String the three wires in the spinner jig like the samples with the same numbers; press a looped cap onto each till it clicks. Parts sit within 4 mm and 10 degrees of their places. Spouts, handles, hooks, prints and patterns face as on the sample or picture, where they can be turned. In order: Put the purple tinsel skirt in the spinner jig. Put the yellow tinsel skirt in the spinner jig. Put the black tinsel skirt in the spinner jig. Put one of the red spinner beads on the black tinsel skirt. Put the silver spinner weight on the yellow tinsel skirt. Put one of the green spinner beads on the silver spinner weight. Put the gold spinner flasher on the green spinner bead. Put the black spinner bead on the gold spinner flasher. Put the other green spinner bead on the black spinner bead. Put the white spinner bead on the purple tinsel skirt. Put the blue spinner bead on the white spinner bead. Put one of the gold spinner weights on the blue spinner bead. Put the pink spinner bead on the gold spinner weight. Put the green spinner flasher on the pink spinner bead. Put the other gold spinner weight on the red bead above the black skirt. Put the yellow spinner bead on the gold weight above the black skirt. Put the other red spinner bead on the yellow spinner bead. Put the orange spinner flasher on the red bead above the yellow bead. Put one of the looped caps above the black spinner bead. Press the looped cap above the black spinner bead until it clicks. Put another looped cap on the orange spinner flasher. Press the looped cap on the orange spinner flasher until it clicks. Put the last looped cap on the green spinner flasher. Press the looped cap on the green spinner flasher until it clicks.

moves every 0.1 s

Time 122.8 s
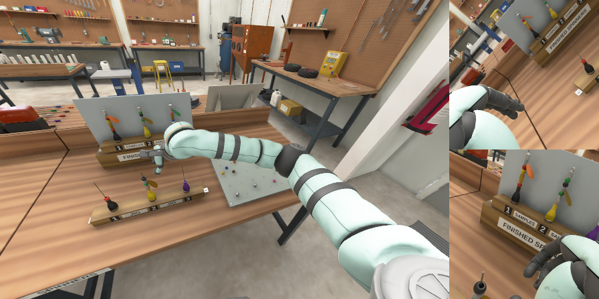C539 R449592336460590481456500590014t514520590i514558591m505536561e549567322 L386558248501600500534500406081t513510603i518411604m503410605e381550163 E480532

R547486515500505499500
R551494515500506499500m500500501
R552500515500506500500
R551503515500507500500
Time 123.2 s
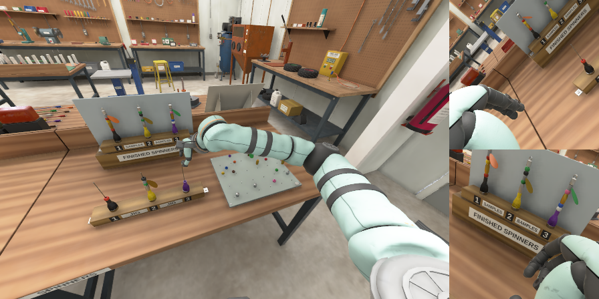C539 R471590343459590485464499593014t514521590i514558591m505536562e569565321 L386558248501600500534500406081t513510603i518411604m503410605e381550163 E480532

R550506515499507499500
R550509515499507499500
R549512515500507500500
R549515515500507499500
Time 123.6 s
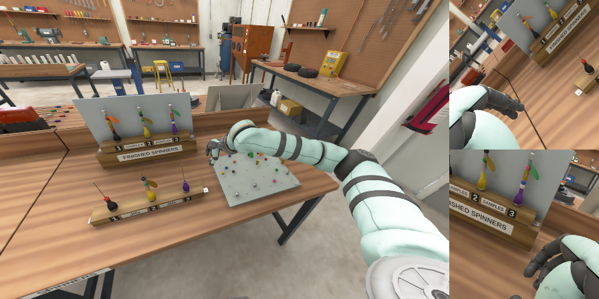C539 R492595350458590489474500597014t514521590i514558591m505536562e587565315 L386558248501600500534500406081t513510603i518411604m503410605e381550163 E480532

R548517514500507499500
R548517514500507500500
R547516515500507500500
R547517515500507499500
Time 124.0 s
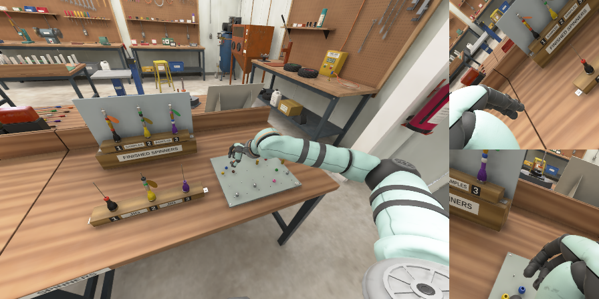C539 R513603357457590493485500599014t514521590i514558591m505536562e602564306 L386558248501600500534500406081t513510603i518411604m503410605e380550163 E480532

R547517514500507499500
R547517514500507499500
R547516515500507500500
R547516515501507500500e516489484
